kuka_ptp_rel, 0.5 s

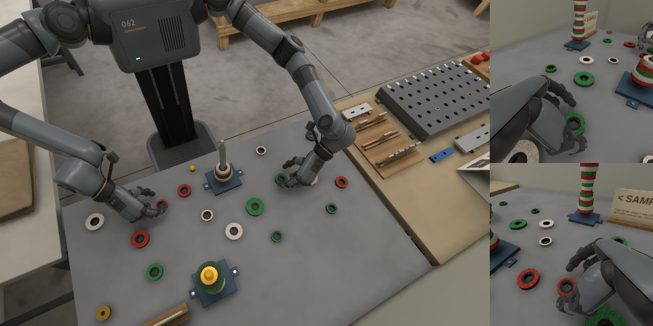R joints 42 85 -64 120 80 -25 51, 536 -190 839, -16 55 -82, 99 14 -10, 28, tips 17 16 124, 26 77 125, 6 44 75, -13 40 67. L joints 44 49 -32 69 102 -74 -14, 623 221 833, -42 -41 -81, -78 63 9, 33, tips 17 -12 124, 27 -81 125, 6 -43 75, -13 -40 67. Torso joints 589. Camera 873 -102 1555, -42 27 -87, 45 89 6

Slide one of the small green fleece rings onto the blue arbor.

R: PTP_REL {A1 0.06, A2 -0.14, A3 -0.02, A4 -0.16, A5 0.09, A6 -0.07, A7 -0.09}
R: GRIP(27.3)
L: PTP_REL {A1 0.37, A2 -2.43, A3 -0.53, A4 -4.27, A5 -0.76, A6 0.45, A7 -2.92}
L: GRIP(24.2)
L: SET_thumb({thumb_x 0.8, thumb_y -7.0, thumb_z 0.0})
L: SET_index({index_x -0.8, index_y 5.7, index_z 0.0})
L: SET_middle({middle_x 0.0, middle_y 0.0, middle_z -1.1})
L: SET_ring({ring_x 0.1, ring_y 0.2, ring_z -1.1})
